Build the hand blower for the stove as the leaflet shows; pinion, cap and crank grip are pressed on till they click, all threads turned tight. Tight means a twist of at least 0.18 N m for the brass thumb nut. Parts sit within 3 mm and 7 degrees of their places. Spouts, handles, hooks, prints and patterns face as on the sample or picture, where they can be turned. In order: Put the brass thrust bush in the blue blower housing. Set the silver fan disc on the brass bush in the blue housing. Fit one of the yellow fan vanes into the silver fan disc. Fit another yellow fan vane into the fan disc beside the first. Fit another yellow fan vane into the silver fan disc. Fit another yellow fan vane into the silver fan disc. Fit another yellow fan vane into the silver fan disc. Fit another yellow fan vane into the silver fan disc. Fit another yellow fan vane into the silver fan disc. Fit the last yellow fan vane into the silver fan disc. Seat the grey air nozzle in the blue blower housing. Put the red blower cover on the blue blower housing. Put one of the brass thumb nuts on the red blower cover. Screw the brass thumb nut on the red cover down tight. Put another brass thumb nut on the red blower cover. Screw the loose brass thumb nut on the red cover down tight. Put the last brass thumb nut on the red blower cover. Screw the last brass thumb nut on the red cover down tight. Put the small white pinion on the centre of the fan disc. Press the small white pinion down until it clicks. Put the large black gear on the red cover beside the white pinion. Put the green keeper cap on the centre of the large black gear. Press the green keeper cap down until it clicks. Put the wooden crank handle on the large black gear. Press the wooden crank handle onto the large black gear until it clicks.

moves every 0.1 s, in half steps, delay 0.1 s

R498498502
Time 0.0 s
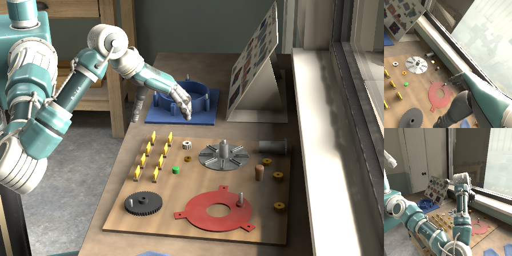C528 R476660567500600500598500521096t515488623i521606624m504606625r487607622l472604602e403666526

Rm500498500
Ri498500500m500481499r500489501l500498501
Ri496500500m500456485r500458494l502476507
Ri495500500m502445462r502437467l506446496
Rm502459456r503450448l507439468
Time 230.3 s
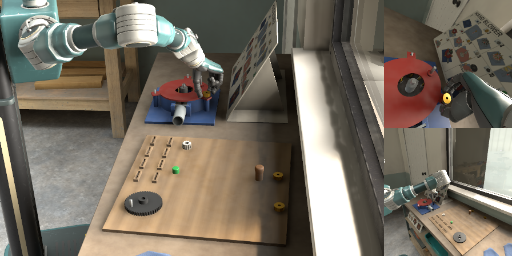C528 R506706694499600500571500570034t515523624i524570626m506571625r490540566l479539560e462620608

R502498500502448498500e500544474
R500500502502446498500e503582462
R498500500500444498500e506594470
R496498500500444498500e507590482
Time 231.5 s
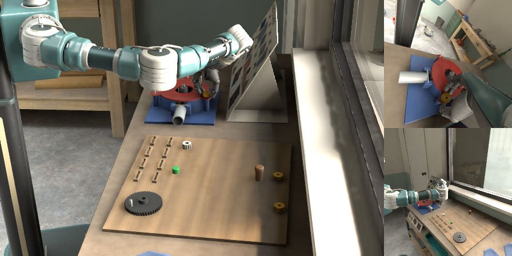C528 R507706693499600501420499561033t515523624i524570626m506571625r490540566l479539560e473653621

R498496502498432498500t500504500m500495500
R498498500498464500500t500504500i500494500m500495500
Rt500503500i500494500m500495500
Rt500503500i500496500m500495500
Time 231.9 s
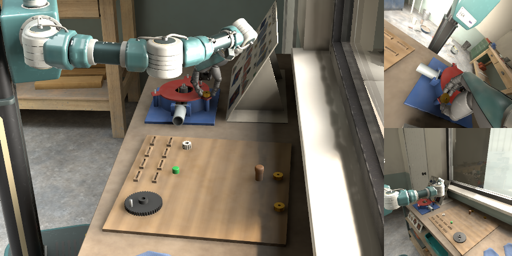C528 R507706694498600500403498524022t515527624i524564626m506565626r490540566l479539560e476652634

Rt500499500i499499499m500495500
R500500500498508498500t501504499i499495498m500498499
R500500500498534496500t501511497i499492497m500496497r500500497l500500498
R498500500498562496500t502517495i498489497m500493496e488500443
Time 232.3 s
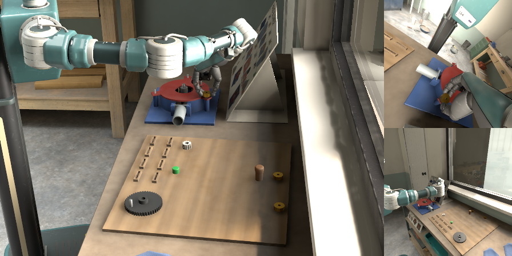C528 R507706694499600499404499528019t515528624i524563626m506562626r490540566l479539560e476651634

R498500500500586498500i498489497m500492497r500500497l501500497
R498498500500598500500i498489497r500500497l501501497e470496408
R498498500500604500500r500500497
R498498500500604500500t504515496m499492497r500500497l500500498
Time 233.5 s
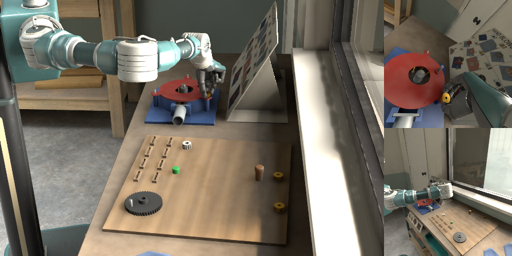C528 R507706693499600499553501585017t514530624i525562626m506561625r490541557l478541552e462639600

R496500502500580500500t504515496r500502499
R496498502500584500500
R496498504498592500500
R496498504498598500500e538500567
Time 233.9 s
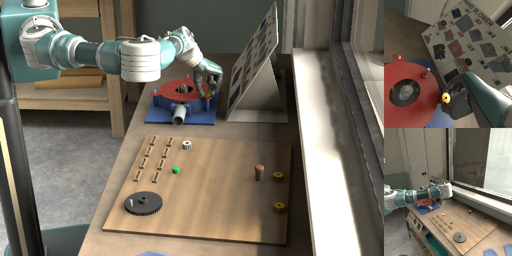C528 R507706693499600501590501543017t515530624i525562626m506561625r490543556l478542551e463640602

R496500504498602500500
R498498504498604500500e540500589
R498498504498604500500
R498498504498604500500e530506588
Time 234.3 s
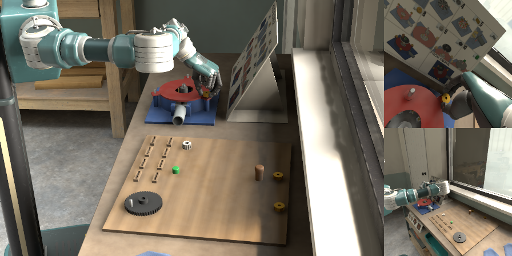C528 R507706693500600501596501473017t514529624i524562626m506561625r490543556l478542551e471641616

R496500504498602502500e524490592
R496500504498602502500e515458595
R498500504498604502500e507438599
R498498504498598502500t503511497i499494498m500496498e500444586
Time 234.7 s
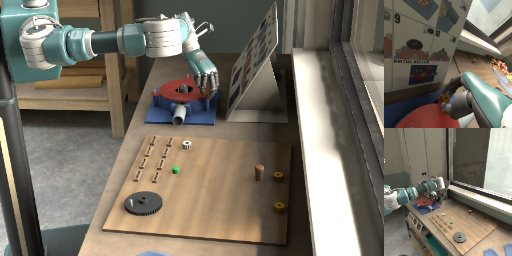C528 R507706693501600501555501416017t514529624i524561626m506561625r490543556l478542551e476638634

R498498504498580502500t501503500i500499500m500499500e497462568
R498498504500556500500t500499500i500501500m500501500
R498498504500530500500t501498500i500501500m500501500
Rt501498500i500502500m500501500
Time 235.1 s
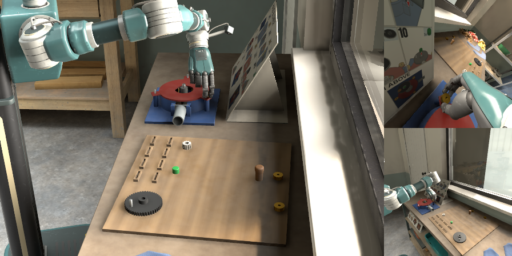C528 R507706694501600500508500400020t513528624i525563626m506563626r490543556l478542551e476629648

Rt501498500i500502500m500501500
Rt501494500i499508500m500507500r500499502l500499501
Rt501496500m500508499r500500504l500500503
Rm500506499r500499504l500499503
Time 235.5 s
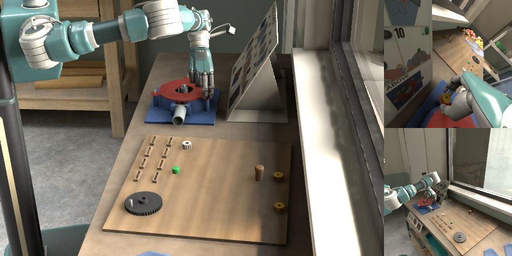C528 R507706694501600500506500400030t514524624i524568626m506568626r490542557l478541552e476630648

Ri500501500m500502500r500498506l501498506
Rr500498505
Rm500499500r500500503l500500503
Rr500500502l500500502
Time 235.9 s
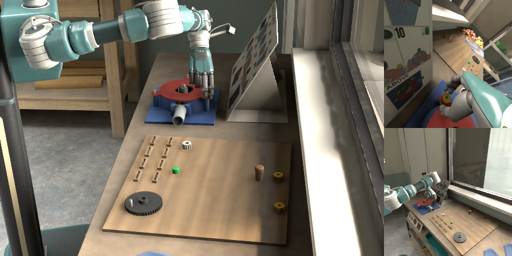C528 R507706694501600500506500400034t515523624i524571626m506572625r490541564l479539558e476630648

Rr500500502
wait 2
R498500500500476500500
R498500502498442498500e495478484
R498498500498410498500
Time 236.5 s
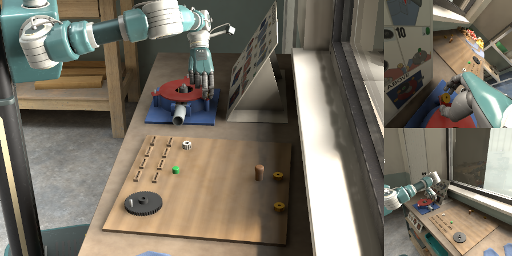C528 R507706694500600501511500401034t515522624i524571626m506571625r490541566l478539559e476630648

R498498500500392498500e486464441
R498498500502382498500
R496498500500378498500e478478410
R496498502500378500500
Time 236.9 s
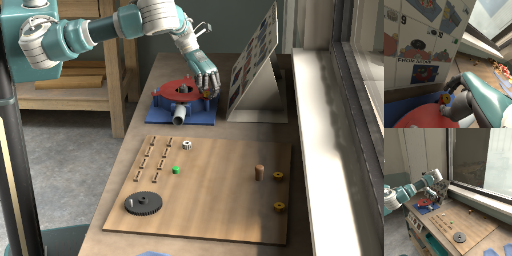C528 R507706694501600501574500433033t515523624i524571626m506571625r490541566l478539559e473623637

R496500502500378500500e467498393
R498500500502382500500
R498498500502386500500e462504411
R500498500502402498500
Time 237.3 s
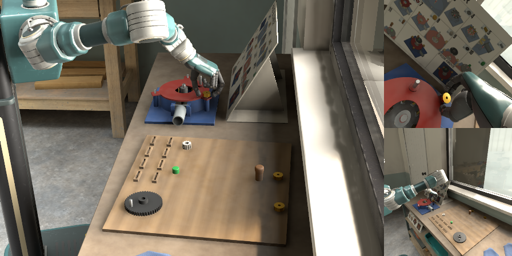C528 R507706694500600500599500512033t515523624i524571626m506571625r490541566l478539559e467622616

R500498502502424498500e478490466
R500500502502442500500e485478487
R500498502502448500500
R500500500502448500500
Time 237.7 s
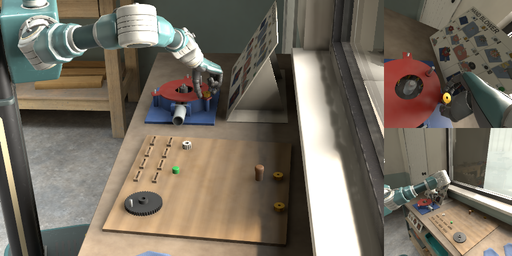C528 R506706693500600501576500565033t515523624i524571626m506571625r490541566l478539559e462620608

R500500500502448500500e500536476
R500500500500448498500e504574464
R498500500500446498500e505594462
R498498500500446500500e504592472
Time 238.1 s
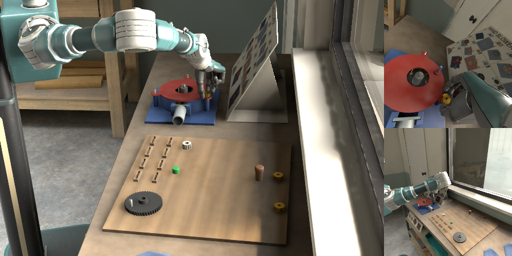C528 R507706694499600501548499588033t515523624i524571626m506571625r490541566l478539559e462625605

R498498502500440500500e509594489
R498498502500424498500e517602509
R498500500500406498500e526592536
R500502500502392500500
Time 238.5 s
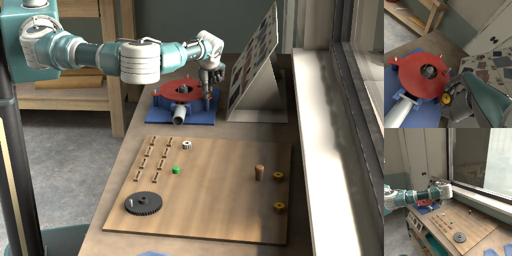C528 R507706693499600500507500600033t515523624i524571626m506571625r490541566l478539559e464644602

R500500504502382500500
R498498504500378498500e547510607
R496496504500378498500t500502500i500496499m500499500e544490619
R498496504500396498500t500505500i500493499m500496500
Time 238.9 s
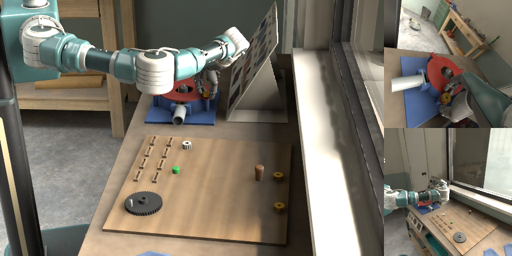C528 R507707693498600500433499575033t515523624i524571626m506571625r490541566l478539559e472653618

R498496504498420498500i500494500
R498500500498454498500t500505500i500496500m500496500
R500496500498480498500t500504500i500495500m500496500
Rt500504500i500494500m500496500
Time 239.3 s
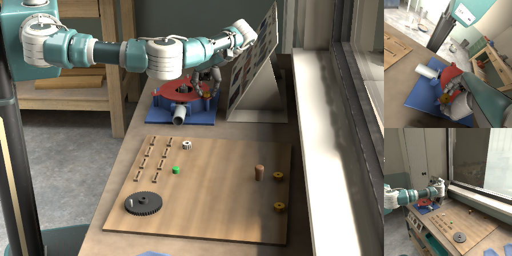C528 R507706694499600500403499526023t515527624i524564626m506567625r490541566l478539559e476652634

Rt500499500i499500500m500496500
Rt500503499i499498499m500499500
Rt501510497i499495498m500497498r500500499l501500499
R498500502500512500500t501513497i499492498m500495498r500500497l501500497
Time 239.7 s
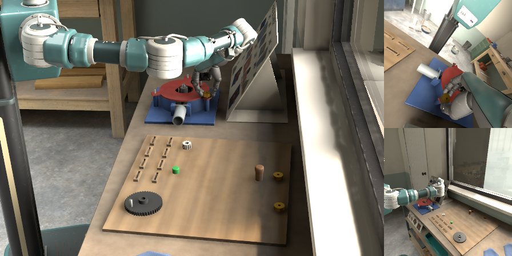C528 R507706693499600499403499524020t515529624i524563626m506564626r490541566l478539559e476652635

R498500502498538498500
R496498500498564496500m500495498r500500497l501500497
R496498500500584498500r500500497l501501498e479502420
R498500502500596500500l501501498
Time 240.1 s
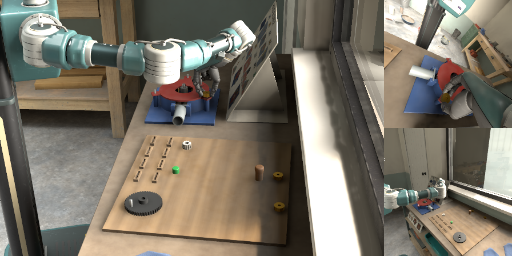C528 R507706693500600498415501553017t514530624i524562626m506564625r490541562l479539556e475652628

R498500502500602500500t503513496i498492497m500495498r500500497l500500498
R498500502500604500500t503514496m500494498l500500498e460490411
R498498502500604500500t503512496r500501497l500500498
R498498502500600500500t503511497i498493498m500495498l500501498
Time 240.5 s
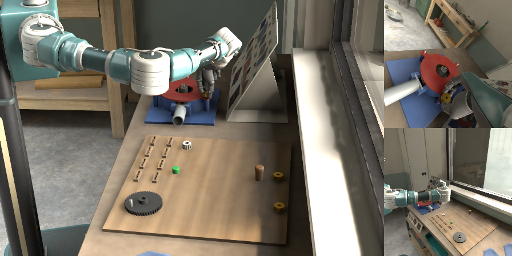C528 R507706693499600499470501595017t514531624i524562625m506564625r490540559l479540553e468652610

R498498502500590500500t503510497r500501498e473464452
R498498502502582500500m500496499l500501499
R498498502500578500500t502511497r499501499e487460483
R498498502500574500500r499501499l500501499e492458493
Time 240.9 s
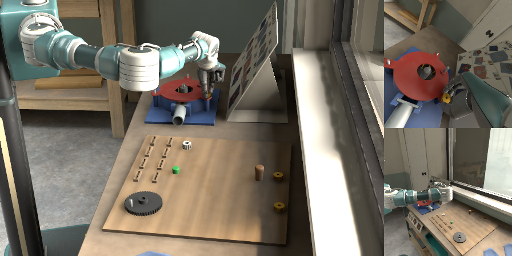C528 R507706693499600500532501595018t515530624i524562625m506563625r490542557l479541552e462645600

R498498502500572500500t502513497i499492498m500495498
R498498502500574500500t502511497i499493498m500496498r500501499
R498500502500580502500
R498500502498586502500i498492497m500495498
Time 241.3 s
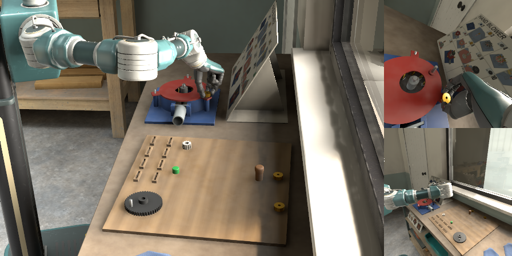C528 R506706693499600500574500567017t514531624i524562626m506564625r490543556l478542551e462639600

R498500502498594500500e531502548
R500498502498600500500t503511497
R500498502500602500500e539498577
R498500502500602500500t503514496
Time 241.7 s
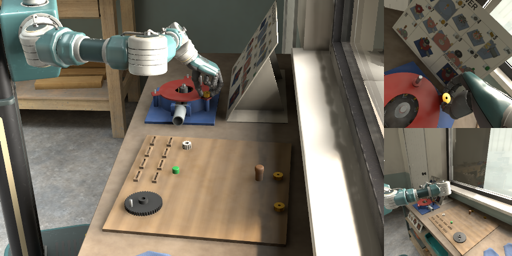C528 R507706694499600501600501507017t514530624i524562625m506563625r490543556l478542551e467639609

R498498502498604500500t503516495i498491497m500494498
R498498502498604502500e530512590
R498500502498604502500e524500590
R498500502498602502500e516468591
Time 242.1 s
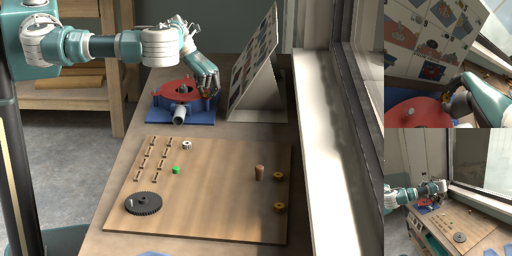C528 R507706694500600502580501439017t514531624i524562625m506563625r490543556l478542551e474641626

R498500502498602502500e508442595
R498498502498596502500t502510498i499494499m500496499e500442584
R498498502500578500500t500502500i500499500m500499500e498462562
R498498500500552500500t500499500i500501500m500501500e497480538
